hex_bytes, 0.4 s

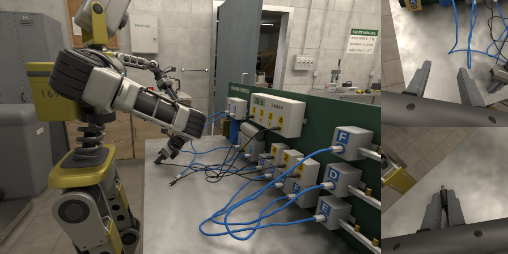R -152 430 859, -63 74 24, 36 0 93, 11. L -88 158 1108, 57 81 -13, -22 0 -97, 44. Base. Camera 445, 0 29 96, 100 -1 0

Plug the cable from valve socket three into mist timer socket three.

8258007CC800800800FF580080080080080080099F800800800
